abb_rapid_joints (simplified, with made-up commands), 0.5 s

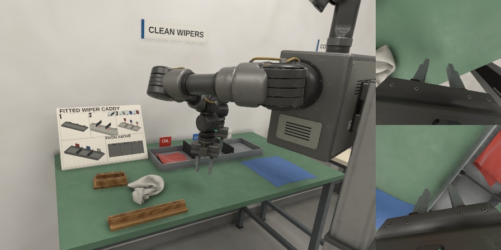R joints 89 8 -118 76 -62 5 38, 566 -109 96, 0 0 -100, 85 52 0, 44. L joints 85 15 -111 109 -70 -12 124, 431 113 98, 0 0 -100, -85 -52 0, 44. Torso joints 845. Base. Camera -236 849 583, 70 -66 -28, -67 -74 6
T_ROB_R: MoveAbsJ [88.7,8.0,-118.1,75.8,-62.0,5.5,38.2], v10, fine, tool0;
T_ROB_R: g_MoveTo 44.0;
T_ROB_L: MoveAbsJ [85.0,14.9,-111.3,108.6,-70.0,-11.8,123.9], v10, fine, tool0;
T_ROB_L: g_MoveTo 44.4;
Set_torso [845.0];
Set_base [0.0,0.0,0.0];

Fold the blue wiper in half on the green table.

T_ROB_R: MoveAbsJ [88.7,8.2,-118.1,75.9,-61.9,5.4,38.1], v100, fine, tool0;
T_ROB_L: MoveAbsJ [85.0,14.7,-111.3,108.4,-70.0,-11.7,124.0], v80, fine, tool0;
Set_base [0.0,0.0,-4.3];
